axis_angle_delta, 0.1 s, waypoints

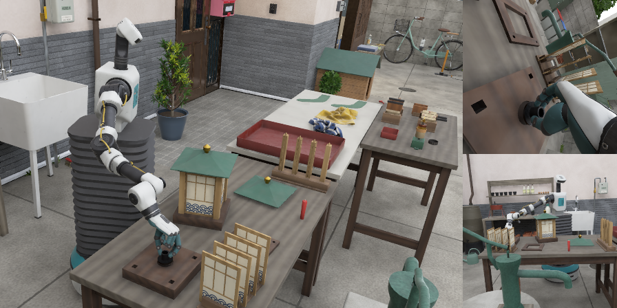R 382 -794 820, -3 -34 -94, 100 -6 0, 19, tips 16 29 124, 23 61 125, 6 64 125, -10 38 58, -21 40 52. Base. Camera 581 -2019 1758, 0 91 -40, 100 4 8

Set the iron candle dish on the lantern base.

position: 0.0 0.4 -0.6; rotation: -0.13 0.14 0.98 0.3; gripper: 0.4; thumb: 0.1 1.9 -0.6; index: -0.1 -0.7 -0.2; middle: 0.0 -1.0 -0.4; ring: 0.0 0.0 0.0; little: 0.1 0.0 0.0
base: 0.0 0.0 0.0
